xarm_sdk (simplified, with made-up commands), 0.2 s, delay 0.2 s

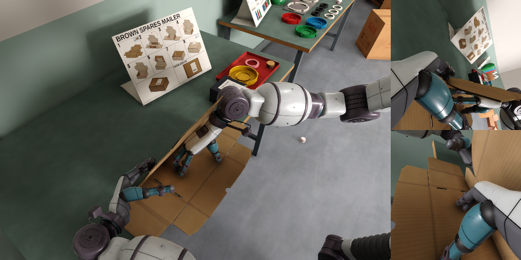R 597 59 801, -4 6 -100, 52 85 3, 119, tips 21 -14 152, 30 130 154, 6 128 154. L 638 208 880, -41 -91 0, -87 39 30, 119, tips 21 14 152, 30 -129 154, 7 -128 155. Base. Camera 296 481 1540, 41 -54 -74, -80 -60 0
right.set_servo_cartesian([596.7, 58.8, 801.2, 178.1, -3.5, 148.8])
right.set_gripper_position(850)
right.move_thumb(21.3, -14.3, 151.7)
right.move_index(29.9, 129.6, 153.6)
right.move_middle(5.9, 128.4, 154.3)
left.set_servo_cartesian([637.8, 207.9, 879.8, 90.6, -72.7, -24.5])
left.set_gripper_position(850)
left.move_thumb(21.4, 13.8, 151.8)
left.move_index(29.9, -129.5, 153.6)
left.move_middle(6.9, -128.4, 154.5)
base.move(0.0, 0.0, 0.0)

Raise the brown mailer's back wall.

right.set_servo_cartesian([596.0, 56.3, 787.2, 181.4, -5.3, 148.3])
right.set_gripper_position(849)
right.move_thumb(20.8, -15.6, 151.3)
right.move_index(30.0, 129.5, 153.6)
right.move_middle(4.7, 133.2, 155.4)
left.set_servo_cartesian([630.5, 208.1, 873.6, 92.7, -75.3, -27.0])
left.move_thumb(21.4, 13.5, 151.9)
left.move_index(29.7, -128.7, 153.5)
left.move_middle(5.0, -123.8, 155.4)
base.move(-0.1, -0.1, 0.0)
